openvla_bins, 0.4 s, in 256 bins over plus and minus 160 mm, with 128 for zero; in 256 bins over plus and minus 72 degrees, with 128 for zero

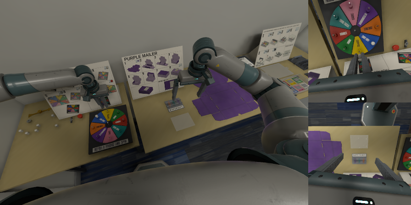R 171 -34 619, 0 55 83, -99 14 -9, 128. L -314 21 737, 0 55 83, -97 19 -13, 14. Base. Camera 1516, 0 -55 -83

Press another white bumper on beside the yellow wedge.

128 128 128 128 128 128 255 129 142 143 128 128 128 0 128 128 128
